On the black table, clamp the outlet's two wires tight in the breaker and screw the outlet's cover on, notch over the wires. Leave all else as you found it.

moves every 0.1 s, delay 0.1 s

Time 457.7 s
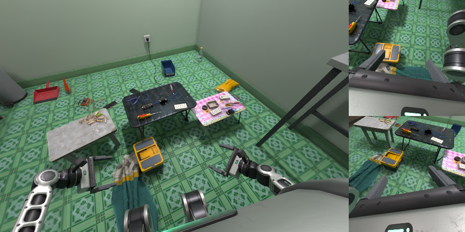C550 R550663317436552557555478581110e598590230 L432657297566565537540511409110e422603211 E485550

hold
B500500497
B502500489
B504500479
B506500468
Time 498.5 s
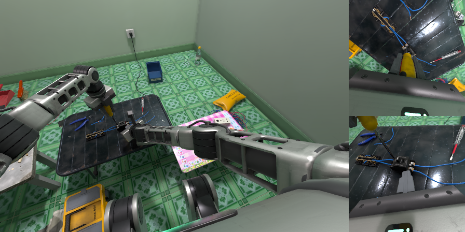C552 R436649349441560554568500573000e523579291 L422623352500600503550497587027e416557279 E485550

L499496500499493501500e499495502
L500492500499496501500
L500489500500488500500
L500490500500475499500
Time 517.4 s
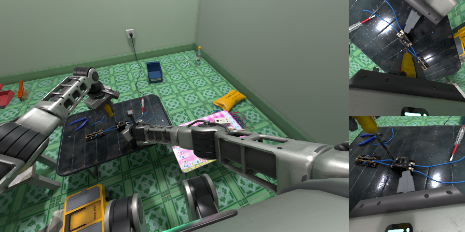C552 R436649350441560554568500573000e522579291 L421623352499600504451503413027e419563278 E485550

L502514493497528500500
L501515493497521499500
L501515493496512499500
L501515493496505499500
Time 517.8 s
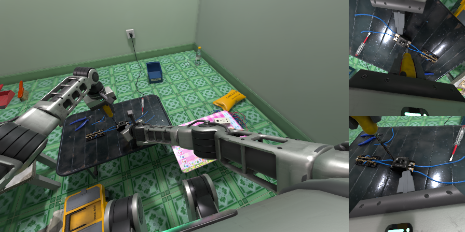C552 R436649350441560554568500573000e522579291 L421623352499600505423502436027e418563277 E485550

hold
hold
hold
R500501502 L501515493496507499500
L502515492496513499500
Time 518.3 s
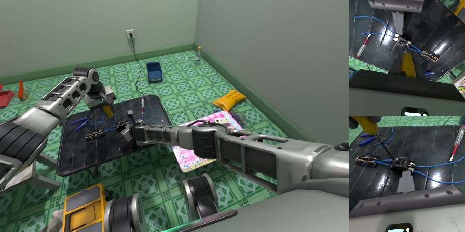C552 R436649350441560554568500573000e522579291 L421623352499600505422502437027e418562278 E485550

L502515492496516499500e500499500
R500501502 L502515492496516499500
L502515492496514499500
L502515492496512499500
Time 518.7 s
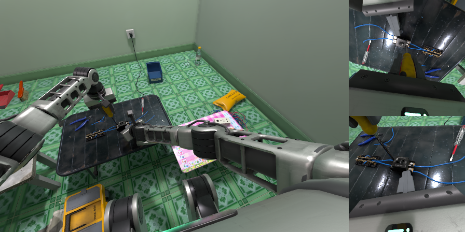C552 R435649350441560554568500573000e522579291 L422623352499600505411502454027e416562277 E485550

hold
hold
hold
hold
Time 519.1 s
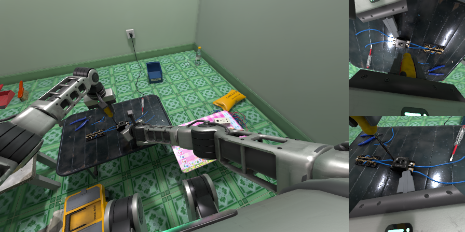C552 R435649350441560554568500573000e522579291 L422623352499600505407501462027e416562277 E485550

hold
L502514492495500498500
L501512495495492498500
R500501501 L500508497496484498500
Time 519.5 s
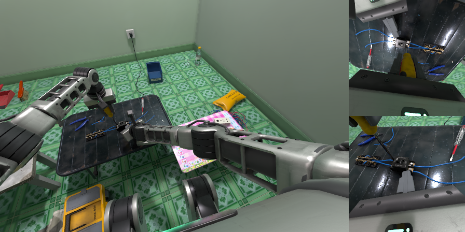C552 R435649350441560554568500573000e522579291 L422623352499600505408501462027e416562277 E485550

L500505499496482498500
R501501500 L500503501497483499500
L500501501498489500500
L500499500
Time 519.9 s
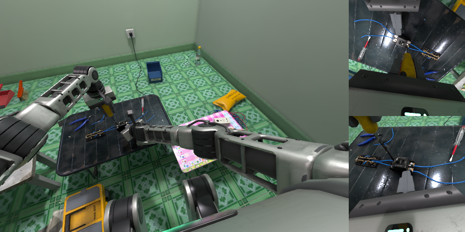C552 R436649350441560554568500573000e523579291 L421623352500600502420501440027e419560279 E485550

L500496500
L500493500500498500500
L500489500500490500500
L500488499500479499500
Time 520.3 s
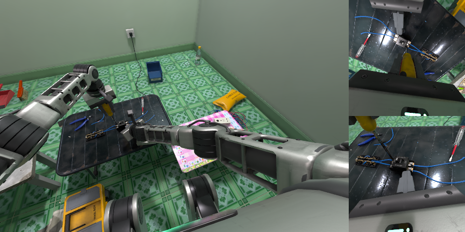C552 R436649350441560555568500573000e523579291 L422622352500600502423501436027e419559279 E485550

L501492497501467499500
L503499493500459500500
L503502491500463500500
L503501492500473499500
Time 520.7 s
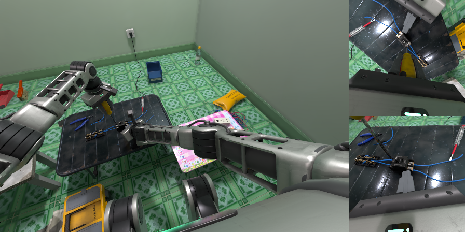C552 R436649350442560554568500573000e523579291 L422618350500600502460502408027e417561277 E485550

L502501495500485499500
hold
hold
hold
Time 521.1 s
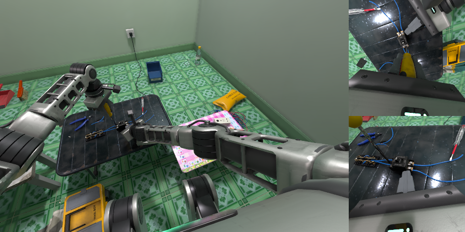C552 R436649350442560554568500573000e523579291 L423619348500600502485502401027e416564275 E485550

hold
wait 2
L500503500500496500500
L500505500500493500500
L500506500500495500500
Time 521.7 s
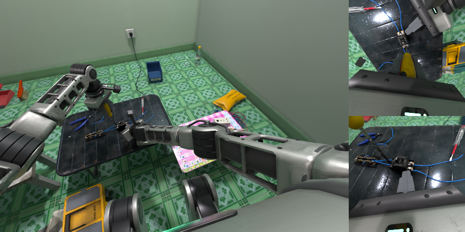C552 R436649350442560554568500573000e523579291 L423620348500600502489502401027e416565275 E485550

L500505500
L500503500
L500502500
L500502500
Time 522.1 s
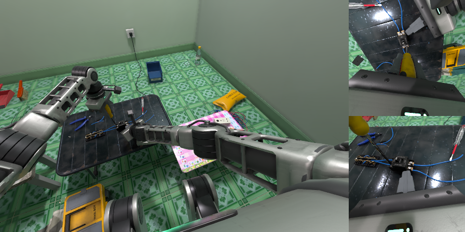C552 R436649350442560554568500573000e523579291 L423622348500600502492502400027e417565275 E485550

hold
L500501500
L500501500
L500502500
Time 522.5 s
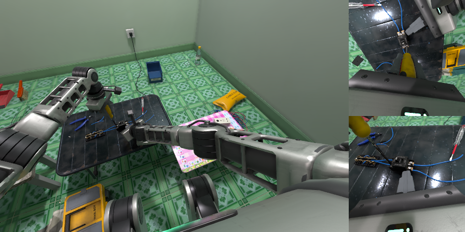C552 R436649350441560554568500573000e523579291 L423622348500600502492502400027e417565275 E485550

L500502500
hold
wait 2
L500502499500514500500
L500504498500529501500
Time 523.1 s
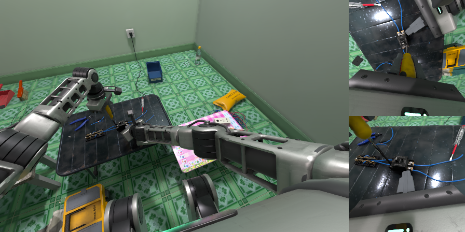C552 R436649350442560554568500573000e523579291 L423623348500600502492502400027e417565275 E485550

L501504498500541501500e494497499
L500504499500551501500e494495500
L500504499499555501500e496495500
L500504499499555501500
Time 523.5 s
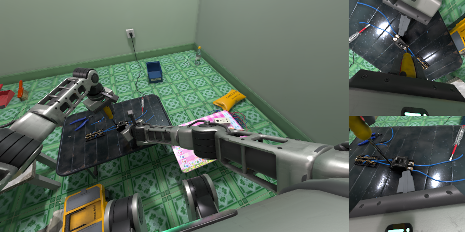C552 R436649350441560554568500573000e523579291 L423623348500600503437502422027e415564275 E485550

L500504498500555501500
L500504498500555501500
L500504499499555501500
L500504499499555501500
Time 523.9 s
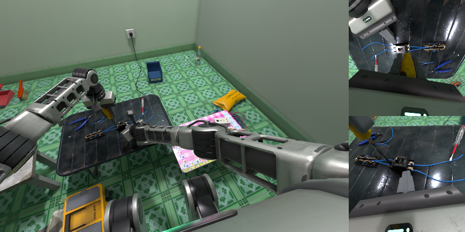C552 R436649350441560554568500573000e523579291 L423623348500600503400500494027e413563275 E485550

L500504498499555501500
L500504498500555501500
L500504498500555501500
L500504498499555501500e498494502
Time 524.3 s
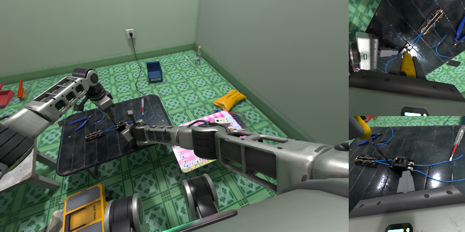C552 R436649350441560554568500573000e523579291 L423623348501600503429498570027e412561275 E485550

L500504498499555501500
L499504498499556501500
L499504498499556501500
L499504498499555501500
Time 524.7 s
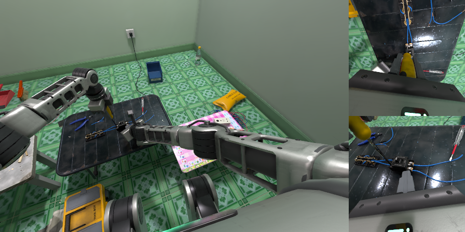C552 R436649350441560554568500573000e523579291 L423623348501600502505498600027e411559276 E485550

L499504498499555501500
L499504499500553501500
L499504499500542501500
L499504499499529501500
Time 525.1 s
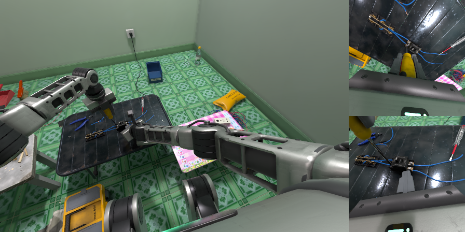C552 R436649350441560554568500573000e523579291 L423623348501600502577498564027e411558276 E485550

L500504499499516501500
hold
hold
L499502499500495500500
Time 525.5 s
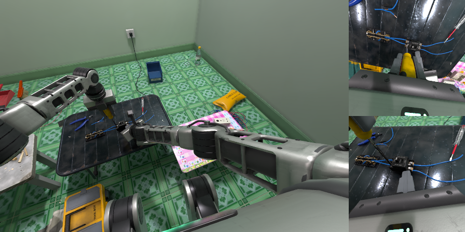C552 R436649350441560554568500573000e523579291 L423623348500600502591499541027e411557277 E485550

L499499500500491500500
L499496500
L499492501500496500500
L500489501500487500500e496493501
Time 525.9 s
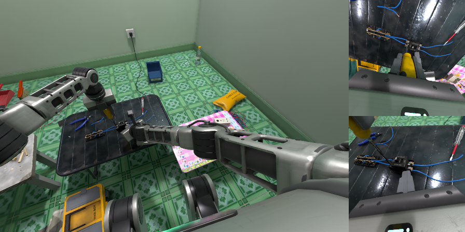C552 R436649350441560554568500573000e523579291 L423622348500600501588499548027e411557276 E485550

L500489500500475499500
L500493500500461499500
L501498500500450499500
L501500500499445499500
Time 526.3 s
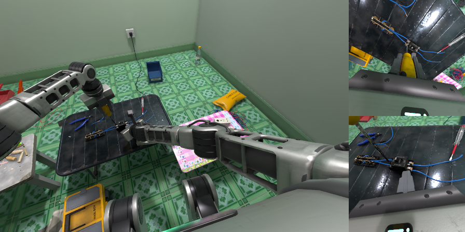C552 R436649350442560554568500573000e523579291 L423618348500600502564498577027e410555276 E485550

L500500500500444499500
L500500500500444499500
L500500500500444499500e501502500
L501500500500444499500
